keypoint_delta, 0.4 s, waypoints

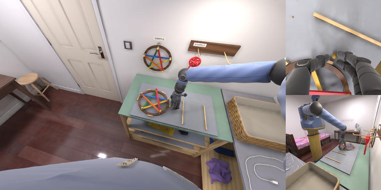R 275 835 542, 1 100 -1, 7 -1 -100, 19, tips 0 -22 177, 15 20 178, -15 20 178. Base. Camera 886, 0 78 62, 100 0 0

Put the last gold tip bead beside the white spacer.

R500512501499500500499500500t500500500i500500500m500500500 B500500500
